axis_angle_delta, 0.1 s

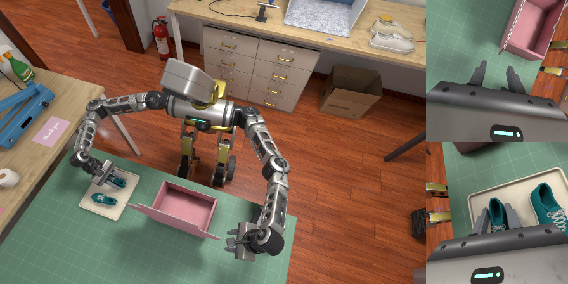R 435 -294 866, 12 66 -74, 98 -18 0, 35. L 581 240 1016, 3 -50 -87, -100 -6 0, 44. Base. Camera 681 202 1917, -46 -11 -88, -23 97 0

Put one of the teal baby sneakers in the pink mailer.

right position: 0.0 0.0 0.0; gripper: 0.0
left position: 0.0 0.0 0.0
